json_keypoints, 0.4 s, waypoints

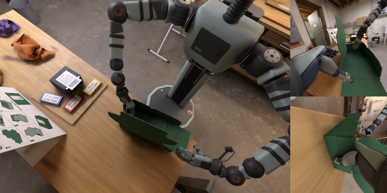R 532 -129 24, 57 15 -81, -24 97 0, 4, tips 12 38 103, 18 54 104, 3 55 104, -10 55 102. L 481 217 114, -26 -69 -68, -72 61 -34, 81, tips 13 10 103, 18 -89 104, 3 -89 105, -11 -90 102. Base. Camera 726 71 805, -40 -22 -89, -65 75 11
{"right": {"points": [463.4, -146.3, 120.5, 535.1, -140.3, 23.7, 529.3, -117.2, 23.8], "thumb": [12.4, 38.2, 103.5], "index": [17.8, 54.1, 104.0], "middle": [3.2, 55.2, 103.9], "ring": [-10.4, 55.4, 102.5]}, "left": {"points": [512.8, 300.0, 195.5, 445.1, 247.7, 97.5, 517.6, 186.8, 131.5], "thumb": [13.0, 10.4, 103.3], "index": [18.0, -88.8, 104.4], "middle": [3.1, -89.3, 105.0], "ring": [-10.9, -89.9, 102.4]}, "base": [0.0, 0.0, 0.000]}

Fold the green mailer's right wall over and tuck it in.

{"right": {"points": [452.2, -141.5, 117.6, 524.2, -142.0, 21.1, 521.5, -122.2, 21.1], "thumb": [17.5, 67.8, 85.0], "index": [17.2, 40.9, 99.3], "middle": [3.4, 49.2, 101.7], "ring": [-9.8, 48.6, 100.4]}, "left": {"points": [513.4, 299.8, 194.7, 445.4, 247.5, 96.9, 517.7, 186.5, 131.0], "thumb": [13.1, 9.9, 103.2], "index": [17.9, -88.2, 104.4], "middle": [3.1, -89.4, 105.0], "ring": [-10.8, -89.7, 102.5]}, "base": [0.0, 0.1, 0.001]}
